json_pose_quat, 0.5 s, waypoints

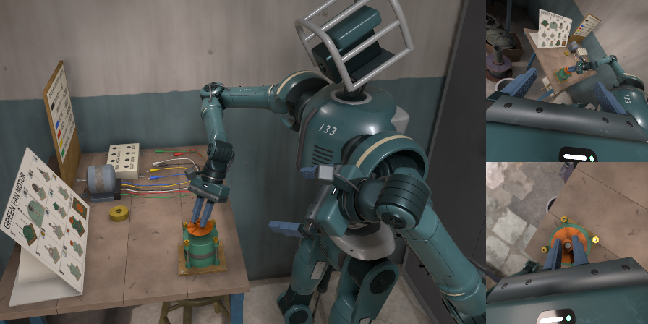R 410 -110 143, 41 28 -87, 57 -82 1, 21. L 346 343 505, 39 -81 -43, -72 -56 40, 110. Base. Camera 653 940 973, -29 -81 -51, -94 34 0
{"right": {"position": [0.410, -0.110, 0.143], "rotation": [0.073, -0.923, -0.287, -0.246], "gripper": 0.021}, "left": {"position": [0.346, 0.343, 0.505], "rotation": [0.380, 0.800, -0.273, 0.376], "gripper": 0.110}, "base": [0.000, 0.000, 0.000]}

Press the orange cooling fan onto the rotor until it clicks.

{"right": {"position": [0.410, -0.110, 0.125], "gripper": 0.015}}
